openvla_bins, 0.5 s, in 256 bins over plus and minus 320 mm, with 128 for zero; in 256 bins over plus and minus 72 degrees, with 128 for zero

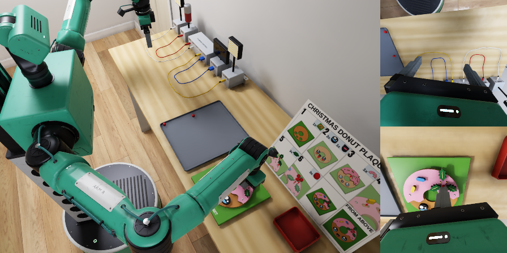R 194 207 938, 5 63 77, 60 60 -53, 0. L -193 -410 1211, 6 63 77, -21 -75 63, 110. Base. Camera 925, -6 -63 -77

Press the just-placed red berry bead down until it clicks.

128 131 132 128 128 128 0 128 128 128 128 128 128 255 128 128 128
